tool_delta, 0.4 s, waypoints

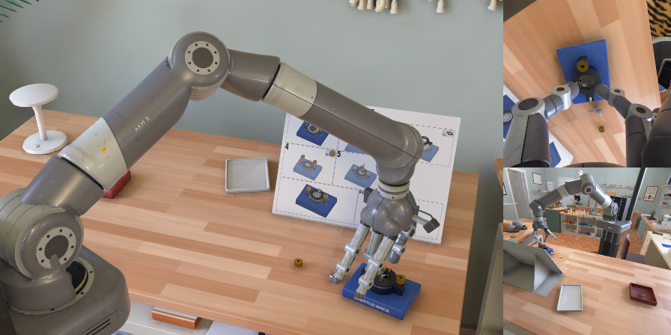R 249 911 1060, 1 100 0, -74 1 -68, 25, tips 0 -25 175, 30 123 158, 0 23 178, -30 120 161. Base. Camera 1013, -2 54 84, 100 3 0

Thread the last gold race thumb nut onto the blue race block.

R451515498499499404501t500500500i500502499m500500500r500502498 B500500500
